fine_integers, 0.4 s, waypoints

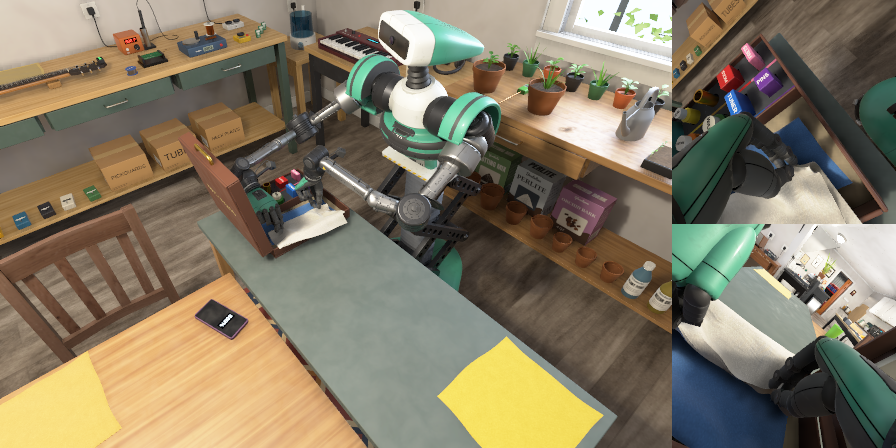R 570 -101 821, 0 36 -93, 1 93 36, 0, tips 16 39 125, 26 50 125, 6 51 127, -10 43 56, -22 42 51. L 406 -100 822, 0 31 -95, 2 95 31, 0, tips 14 -42 123, 23 -52 126, 6 -51 125, -10 -43 56, -22 -42 51. Base. Camera 996 783 1717, -44 -59 -68, -78 63 -4
56992,-10052,82129,146,30878,5781,0,1562,3919,12533,2570,5033,12545,608,5134,12709,-996,4349,5565,-2195,4181,5097,40562,-10026,82160,-248,-30964,-4955,0,1362,-4159,12286,2294,-5188,12602,569,-5121,12502,-977,-4297,5599,-2194,-4188,5118,0,0,0

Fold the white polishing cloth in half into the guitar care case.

56978,-12396,81725,152,31044,4755,0,1815,6882,11181,2035,3777,11984,470,3516,11798,-1006,4374,5538,-2157,4186,5113,40501,-12413,81756,-238,-31097,-4348,68,1814,-6293,11338,1983,-3750,11992,507,-4015,11867,-985,-4313,5574,-2149,-4174,5146,1,31,0
